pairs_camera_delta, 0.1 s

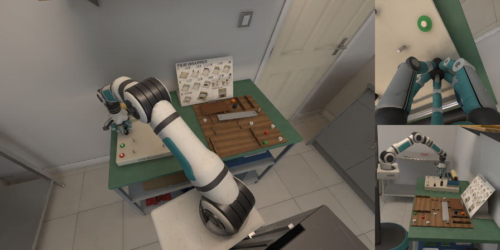R -370 20 915, 0 64 77, -32 -73 61, 22, tips 0 -19 146, 18 -6 147, 11 15 146, -12 15 146, -18 -6 146. Base. Camera 818, 0 -64 -77

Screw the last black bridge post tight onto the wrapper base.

position x=+1 y=+0 z=-1 rotation rx=-0.1 ry=+17.2 rz=+20.8 grip=-15 thumb thumb_x=+0 thumb_y=+14 thumb_z=-8 index index_x=-21 index_y=+8 index_z=-13 middle middle_x=-13 middle_y=-16 middle_z=-11 ring ring_x=+12 ring_y=-17 ring_z=-12 little little_x=+18 little_y=+5 little_z=-11 | base forward=+0 left=+0 turn_left=+0.0
